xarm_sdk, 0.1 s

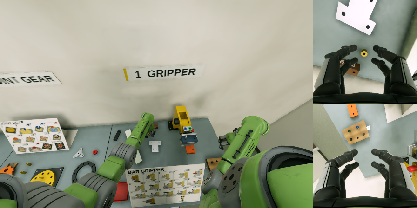R 300 -456 1021, 0 0 -100, 35 94 0, 32, tips 18 -24 147, 18 24 147, -18 24 147, -18 -24 146. L 525 22 802, 0 1 -100, -34 94 1, 36, tips 18 26 146, 18 -26 147, -18 -26 146, -18 26 147. Base. Camera 111 -8 1681, 65 -6 -76, -9 -100 0
right.set_servo_cartesian([300.3, -456.5, 1020.6, -179.9, -0.1, 159.6])
right.set_gripper_position(213)
right.move_thumb(18.4, -23.9, 146.8)
right.move_index(18.4, 23.7, 146.5)
right.move_middle(-18.4, 24.2, 146.5)
right.move_ring(-18.4, -24.1, 146.2)
left.set_servo_cartesian([524.6, 21.8, 802.1, 179.7, 0.3, -160.0])
left.set_gripper_position(245)
left.move_thumb(18.4, 26.4, 146.4)
left.move_index(18.4, -26.0, 146.8)
left.move_middle(-18.4, -25.6, 146.4)
left.move_ring(-18.4, 25.9, 146.6)
base.move(0.0, 0.0, 0.0)

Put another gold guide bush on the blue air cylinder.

right.set_servo_cartesian([300.2, -456.5, 1020.6, -180.0, -0.1, 159.6])
right.set_gripper_position(214)
right.move_thumb(18.4, -23.5, 146.8)
right.move_index(18.4, 23.6, 146.6)
right.move_middle(-18.4, 24.2, 146.4)
right.move_ring(-18.4, -24.2, 146.2)
left.set_servo_cartesian([525.1, 21.8, 799.7, 179.7, 0.3, -160.0])
left.set_gripper_position(250)
left.move_thumb(18.4, 27.1, 146.7)
left.move_index(18.4, -26.3, 146.9)
left.move_middle(-18.4, -25.9, 146.5)
left.move_ring(-18.4, 26.2, 146.6)
base.move(0.2, 0.1, 0.0)
